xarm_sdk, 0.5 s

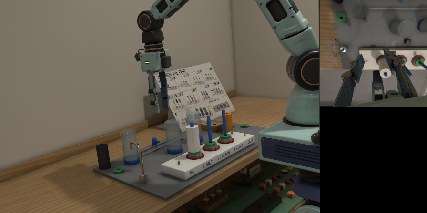R 470 164 1090, 0 0 -100, 26 -96 0, 53. Base. Camera -394 953 1353, 72 -66 -22, -69 -72 -11
arm.set_servo_cartesian([470.0, 164.2, 1089.9, 179.8, 0.3, 15.2])
arm.set_gripper_position(324)
base.move(0.0, 0.0, 0.0)

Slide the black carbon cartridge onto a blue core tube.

arm.set_servo_cartesian([511.0, 183.1, 1100.0, 179.5, -0.2, 26.6])
base.move(-0.2, 0.0, 0.0)
